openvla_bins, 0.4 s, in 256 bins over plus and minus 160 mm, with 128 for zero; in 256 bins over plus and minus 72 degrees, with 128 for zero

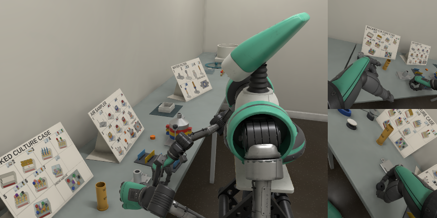R -11 327 1352, 3 92 38, -100 6 -7, 11, tips 15 27 124, 15 63 125, 6 44 65, -10 41 58, -21 41 52. L -77 252 968, 15 23 96, 98 7 -17, 68, tips 15 9 124, 15 -103 125, 6 -44 74, -10 -40 66, -21 -39 60. Base. Camera 828, -1 -93 -36

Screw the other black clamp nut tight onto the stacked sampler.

125 73 156 128 131 130 0 128 128 128 128 128 128 128 129 127 128 129 127 128 129 127 128 128 128 128 128 128 179 128 128 128 128 128 128 128 128 128 128 128 128 128 128 128 128 128 128
